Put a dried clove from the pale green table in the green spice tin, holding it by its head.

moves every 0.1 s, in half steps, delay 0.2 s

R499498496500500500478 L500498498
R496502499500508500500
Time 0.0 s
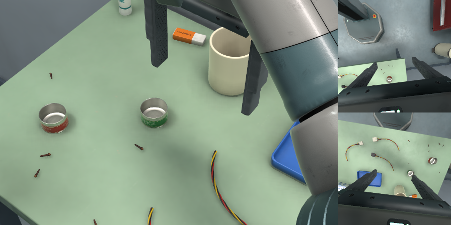C551 R509629369500600500420500560128e539595297 L405627362500600500420500560128e329598357

R490508502500518500460e494494501
R481518505500530500478e490488504 L501498496
R473526508500538500476e488486504
R467532511502542500500e485490506
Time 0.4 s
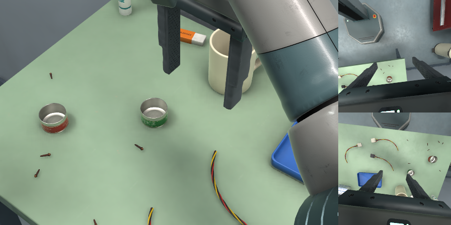C551 R508630370500600500426500567084e538594297 L405627362500600500420500560128e329598357

R465534511502544500478e485488506
R467536511502544500500e483492507
R469536509500544502478e481492509
R471538509500544502500e478502512
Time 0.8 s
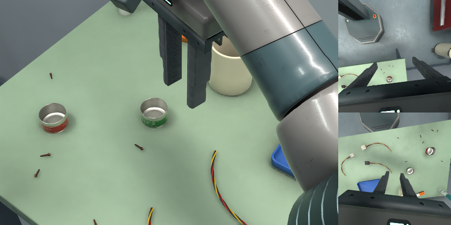C551 R502636372501600500446500584040e536592298 L405627362500600500420500560128e329598357

R471538509500544502500e478510512
R471540509502544500500
R473542508502544500500
R477544508502544500500
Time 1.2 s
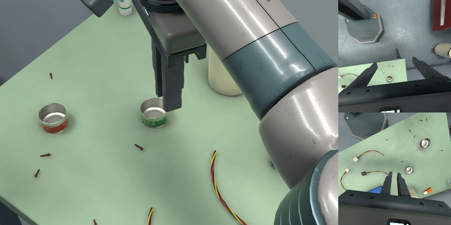C551 R497644374500600500470500595018e533593299 L405627362500600500420500560128e329598357

R479544507500544502500
R479546505500544502500
R479544507500544500500
R481546505502544500500
